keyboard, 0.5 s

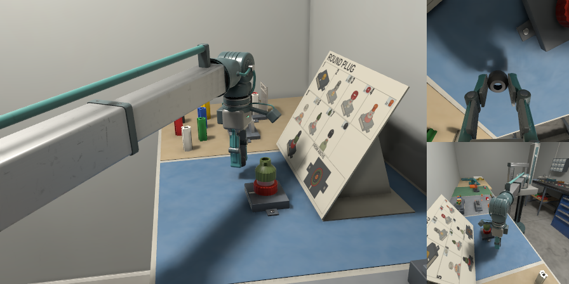R 39 418 963, 0 100 1, -40 0 -92, 32. Camera 1348, -2 36 93, 100 6 0

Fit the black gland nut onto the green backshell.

> d7 r36 s18 q50 x6
